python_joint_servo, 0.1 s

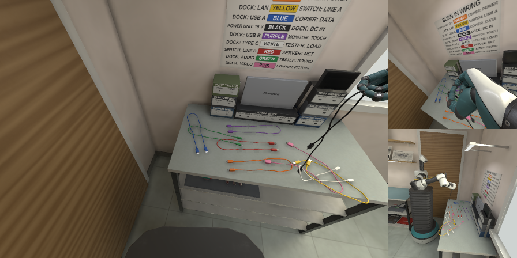R joints 23 88 84 137 -72 15, 436 -444 1263, -2 84 -54, 100 3 1, 0, tips 18 39 107, 19 50 108, 7 45 63, -10 43 56, -22 42 51. Torso joints 396. Base. Head 1 46. Camera 77 -5 1499, 68 2 -73, 2 -100 0
arm.servo_j([0.410, 1.536, 1.469, 2.397, -1.262, 0.262])
arm.gripper.move(0.000)
arm.move_thumb(0.018, 0.039, 0.107)
arm.move_index(0.019, 0.050, 0.108)
arm.move_middle(0.007, 0.045, 0.063)
arm.move_ring(-0.010, 0.043, 0.056)
arm.move_little(-0.022, 0.042, 0.051)
torso.move(0.396)
base.move(0.000, 0.000, 0.000)
head.move(0.022, 0.805)

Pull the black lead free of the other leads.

arm.servo_j([0.409, 1.537, 1.469, 2.398, -1.262, 0.261])
arm.move_thumb(0.021, 0.061, 0.091)
arm.move_index(0.024, 0.031, 0.092)
arm.move_little(-0.021, 0.042, 0.051)
head.move(0.022, 0.803)
